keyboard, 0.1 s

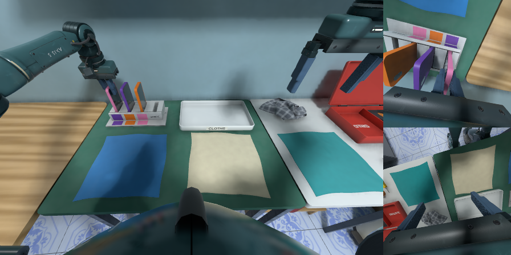R 281 152 279, 0 100 0, -100 0 0, 110. L -334 306 520, 0 99 13, -100 0 -3, 12. Base. Head 0 45. Camera 440, 0 71 71, 100 0 0

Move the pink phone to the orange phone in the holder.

L> x12
